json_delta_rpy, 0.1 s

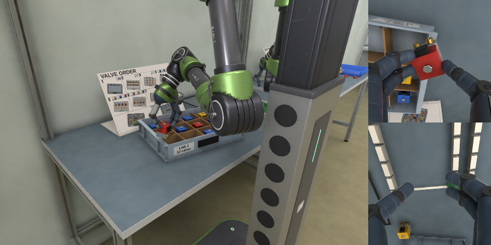R 286 -512 152, 0 0 -100, -100 0 0, 44, tips 0 -31 146, 12 30 147, -12 30 147. L 262 230 147, 5 5 -100, 14 99 6, 33, tips 0 24 145, 12 -27 146, -12 -26 146. Base. Camera -367 733 512, 66 -63 -41, -69 -73 1

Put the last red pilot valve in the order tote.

{"right": {"position": {"x": 0.5, "y": 0.1, "z": -0.1}, "grip": 0.34}, "left": {"position": {"x": 3.5, "y": -10.3, "z": -2.9}, "rotation": {"roll": 0.2, "pitch": 0.4, "yaw": -6.3}, "grip": 0.15}}
